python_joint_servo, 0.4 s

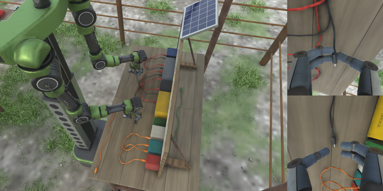R joints -30 2 83 13 -110 20, 394 -16 905, 19 10 -98, 97 16 21, 24, tips 0 -21 130, 12 20 130, -12 20 130. L joints 35 -4 84 -17 -110 -26, 318 425 882, 10 6 -99, -98 -16 -11, 6, tips 0 11 127, 12 -12 130, -12 -12 131. Torso joints 838. Base. Camera 591 -689 2248, -10 55 -83, 98 19 0
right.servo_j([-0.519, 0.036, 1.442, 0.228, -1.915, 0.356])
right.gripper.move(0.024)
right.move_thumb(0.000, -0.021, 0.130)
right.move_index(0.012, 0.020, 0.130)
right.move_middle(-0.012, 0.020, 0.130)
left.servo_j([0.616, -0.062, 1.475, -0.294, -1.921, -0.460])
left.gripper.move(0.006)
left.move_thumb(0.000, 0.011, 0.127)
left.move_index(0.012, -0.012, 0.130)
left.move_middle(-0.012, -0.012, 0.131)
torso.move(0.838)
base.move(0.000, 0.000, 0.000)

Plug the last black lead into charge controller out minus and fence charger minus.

right.servo_j([-0.530, 0.218, 1.063, 0.237, -1.875, 0.356])
right.gripper.move(0.025)
right.move_thumb(0.000, -0.022, 0.129)
right.move_middle(-0.012, 0.021, 0.130)
left.servo_j([0.616, -0.061, 1.472, -0.294, -1.921, -0.459])
left.gripper.move(0.000)
left.move_thumb(0.000, 0.005, 0.124)
left.move_index(0.012, -0.006, 0.127)
left.move_middle(-0.012, -0.004, 0.127)
